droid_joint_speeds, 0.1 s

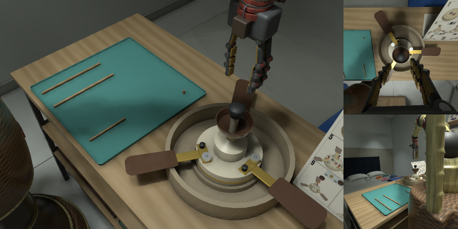R joints 38 45 8 46 0 80 135, 649 -484 349, 0 0 -100, 12 -99 0, 60. Torso joints 254. Base. Camera 169 -857 868, 40 54 -74, 79 -61 -1

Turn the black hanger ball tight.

done
